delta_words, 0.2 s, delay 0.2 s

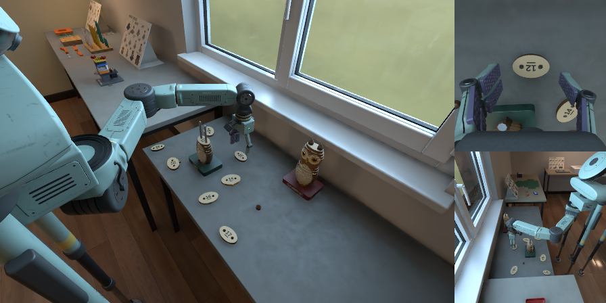R 67 631 760, 0 100 0, 55 0 -83, 85. Base. Camera 697, 1 66 75, 100 -1 0

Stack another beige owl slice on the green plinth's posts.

R down 47 near 2 tipaway 0 close 21 B500500500
